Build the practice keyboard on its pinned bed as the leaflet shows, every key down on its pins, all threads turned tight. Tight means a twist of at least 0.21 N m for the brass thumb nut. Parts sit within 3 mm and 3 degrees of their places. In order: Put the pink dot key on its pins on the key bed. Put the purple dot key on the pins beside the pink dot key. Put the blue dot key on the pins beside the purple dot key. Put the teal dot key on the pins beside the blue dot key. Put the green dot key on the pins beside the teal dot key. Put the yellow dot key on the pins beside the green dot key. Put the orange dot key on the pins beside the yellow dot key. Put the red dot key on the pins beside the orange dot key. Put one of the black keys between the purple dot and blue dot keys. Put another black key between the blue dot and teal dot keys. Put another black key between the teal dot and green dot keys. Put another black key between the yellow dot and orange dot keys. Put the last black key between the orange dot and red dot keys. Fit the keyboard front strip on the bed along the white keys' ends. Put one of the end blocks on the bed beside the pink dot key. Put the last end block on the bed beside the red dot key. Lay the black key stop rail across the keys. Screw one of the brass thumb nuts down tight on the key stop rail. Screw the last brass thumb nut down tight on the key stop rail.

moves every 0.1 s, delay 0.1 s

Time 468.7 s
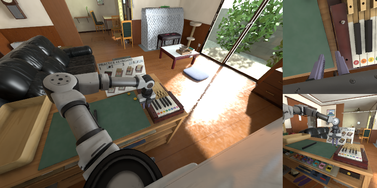C546 R503641354501600501593499536026e429555307

R432501491
R432501491
R432501491
R432500491
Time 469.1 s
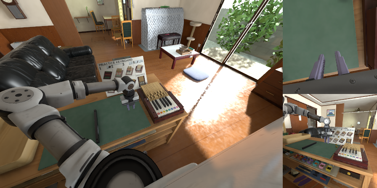C546 R472641350501600500593499536026e416554287

R432500491500500501500
R432500491
R432501491
R432502491
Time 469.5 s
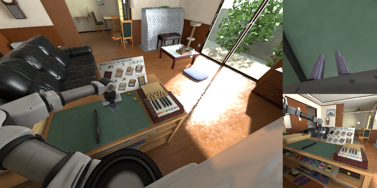C546 R444642346500600501593500536026e409554268

R433505492
R436507492
R446510493
R457512495
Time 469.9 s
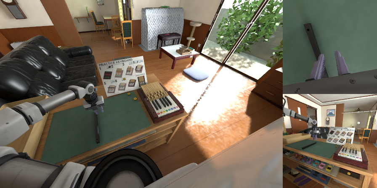C546 R422644343500600500593500536026e406557258

R473515497
R486515499
R495510500
hold
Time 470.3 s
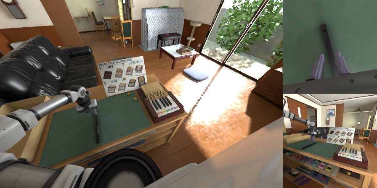C546 R414650342500600500593500536026e406561256

hold
hold
R500507500500499500500
R501516500
R501522500499499500500
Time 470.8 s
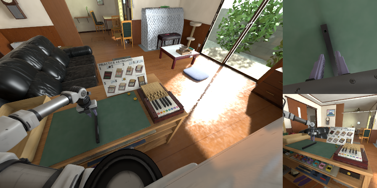C546 R414653342500600500593500537026e405562257

R500522501
R500518501500499500500
R500514500
hold
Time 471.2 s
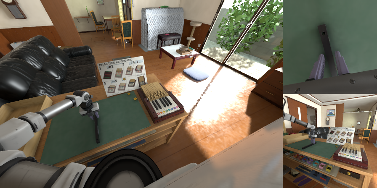C546 R414660342500600500593500538026e405566259

R500503500
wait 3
R500500500500500500474
hold
hold
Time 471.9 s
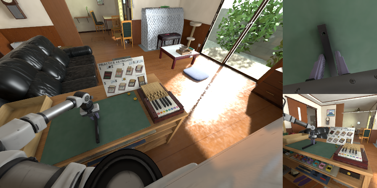C546 R414661342500600500593500538025e405567259

hold
hold
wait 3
R500489500500501500500
R502477500500503500500
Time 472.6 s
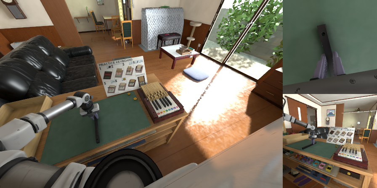C546 R414660342500600500593500537015e405566259

R508463502500506500500
R517457505500509500500
R531457511500513500500
R543463515499515500500
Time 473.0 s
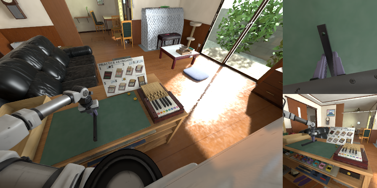C546 R419646344500600500596500529015e407557259

R553473518499517500500
R558481520500519500500
R562489521500520500500
R563494522500521500500
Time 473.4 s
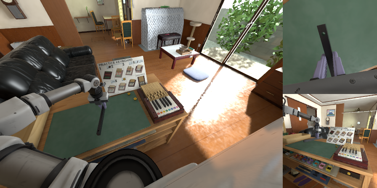C546 R444635352499600500600501501015e410553271

R563498522500522499500
R563499522500523499500
R563500522500523500500
R564500522500523500500
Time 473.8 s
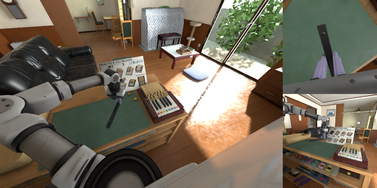C546 R466634360500600500596500473015e418554290

R564500522500523500500
R563499522500523499500
R563499522500523499500
R563500522500523500500
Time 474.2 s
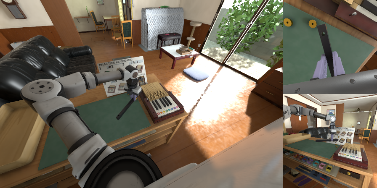C546 R492635369500600500582500443015e431557309

R564500522500522500500
R564500522500521500500
R563499522501520499500
R563500522501519499500
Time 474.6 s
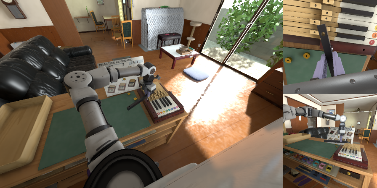C546 R521635379499600499559500419015e450560325

R561500521501517499500
R558500520500515500500
R549500517500512500500
R539501514501509500500
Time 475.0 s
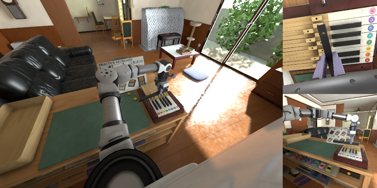C546 R542635386500600499541499409015e472564334

R525502510501505500500
R515504506500503500500
R507503503
hold
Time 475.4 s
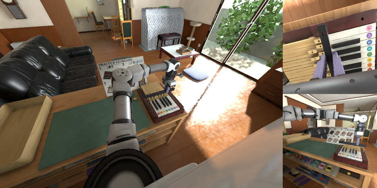C546 R552636390499600499534500406015e480566336

hold
hold
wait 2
R499501500501499500500
R499502501501498500500
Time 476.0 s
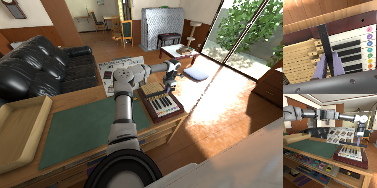C546 R552636390500600500535500406015e480566336

R499504501
R500505500
R500506500
R500505500
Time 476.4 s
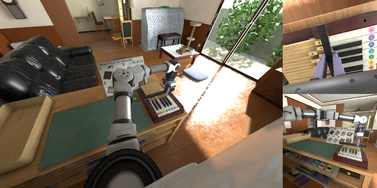C546 R552638390500600501536501407015e480567336

hold
hold
hold
R500500500
R501502500498500500500
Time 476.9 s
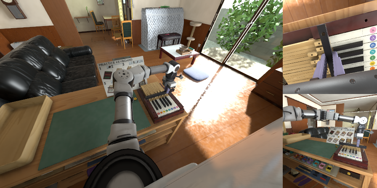C546 R552639390500600501536501407015e480568336

R501503501497500501500
R501504501497500502500
R500505501497500502500
R500505501
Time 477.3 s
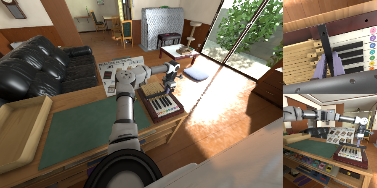C546 R552641390498600496536497407015e483569337

R500505501
R500505501
R500506501
R500506501
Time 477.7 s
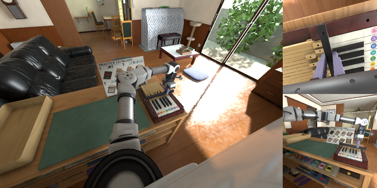C546 R552643390498600495536497407015e483570337

R500506501501500500500
R500506500502500499500
R500505500503500499500
R500505499503500499500
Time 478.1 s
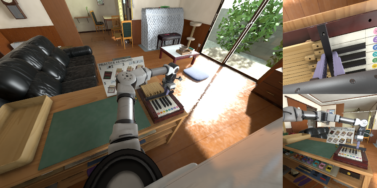C546 R552645390499600498536499407015e482571337

R500505499503500499500
R499505499
R499505500
R500505500
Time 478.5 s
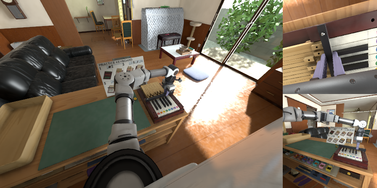C546 R552647390500600501536501407015e480571337

R500505500
R500503500
hold
hold
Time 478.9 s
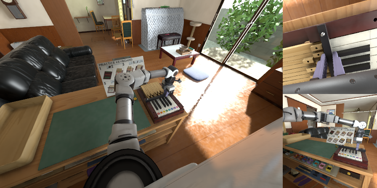C546 R552648390499600500536501407015e480572337

R500500500
hold
R500500500500500500510
R500500500500500500508
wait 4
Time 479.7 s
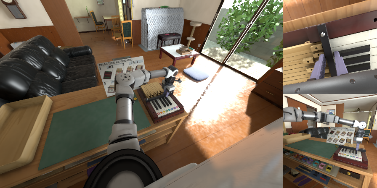C546 R552648390499600500536501407023e480572337

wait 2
R500491500
R498482500500499500515
R491479500500497500500
R480485500500493500500
R463491500500486500500
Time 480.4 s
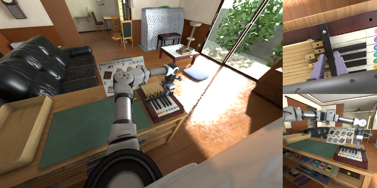C546 R550642390500600501539501408037e477568336

R447495501500478500500
R436497501500471500500
R434499501500467500500
R435501500499465500500
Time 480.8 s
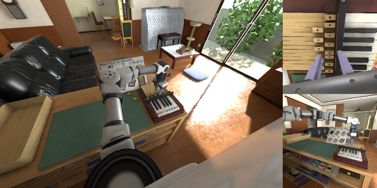C546 R525640391500600501571501430038e459565330

R436503500499465500500
R435506500500466500500
R436510501500467500500
R446516501500472500500
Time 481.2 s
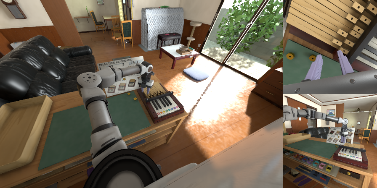C546 R499642391500600501596500471038e443564321

R459522501500479500500
R476523501500487500500
R488520500500492501500
R498511500
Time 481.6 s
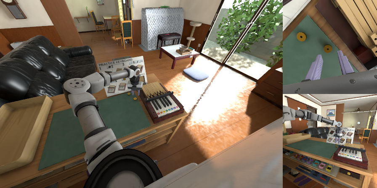C546 R487650391500600500600500492038e438567318

R500504500
hold
hold
R500508500500499500500
R499516500
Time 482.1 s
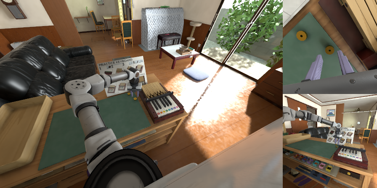C546 R487652391499600501600501494038e438568318

R499522500
R500522500500499499500
R500519500
R500514500
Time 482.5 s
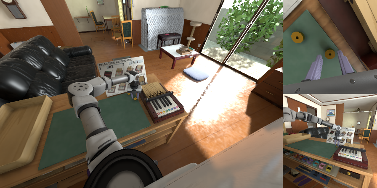C546 R486661391500600500600500495038e438573319

R500507500
hold
hold
R500500500
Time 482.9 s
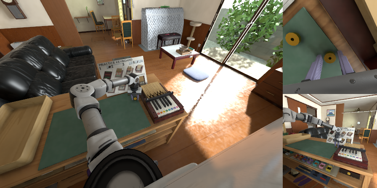C546 R486663391500600500600500495038e439574319

hold
R500500500500500500462
hold
hold
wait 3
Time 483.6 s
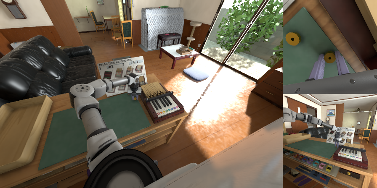C546 R486663391500600500600500495026e438574319

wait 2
R501489500500499500500
R502477500500496500500
R508463501500488501500
R517457501499480501500
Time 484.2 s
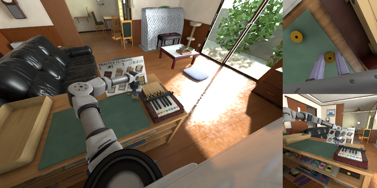C546 R489652391499600501600501507026e439569319

R532457502499474500500
R542463502500470500500
R549474502500468500500
R551482503500466500500
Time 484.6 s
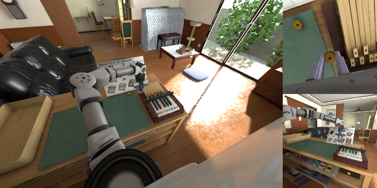C546 R505639392499600500588501547026e447560323

R552490503500466500500
R551493503501466500500
R551497503501467500500
R551498503500467500500
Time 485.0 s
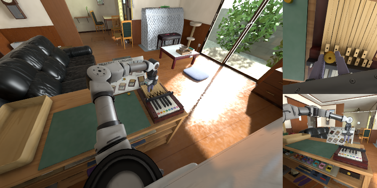C546 R524636393499600501562500579026e461558330

R553500503500466500500
R554500503501466500500
R557500503501467500500
R557500503501469500500
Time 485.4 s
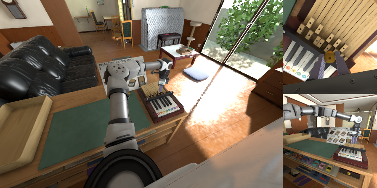C546 R549636394499600501514500599026e480559335

R551501503500475500500
R541501503501481499500
R528503502501488499500
R517504501500493500500
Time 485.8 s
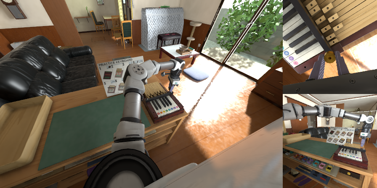C546 R564637395499600501490499599026e496561336

R508503501500497500500
hold
R500500500
hold
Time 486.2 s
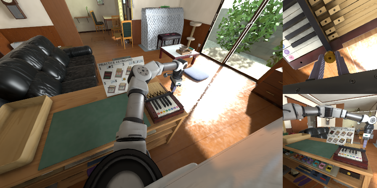C546 R565638395499600501488499599026e498562337

hold
R500500500500499500500
R499501500
R499503500499499500500
R500505500499499500500
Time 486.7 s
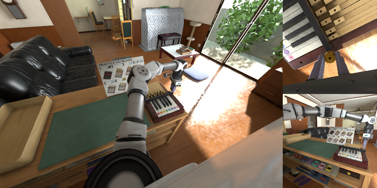C546 R565639395499600501487499599026e498563337

R501505500
R500505500
R500505500
R500506500
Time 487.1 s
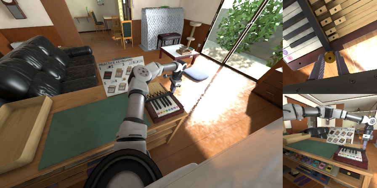C546 R565641395499600500486499599026e498564337

R500507500
R500506500
R500504500
hold
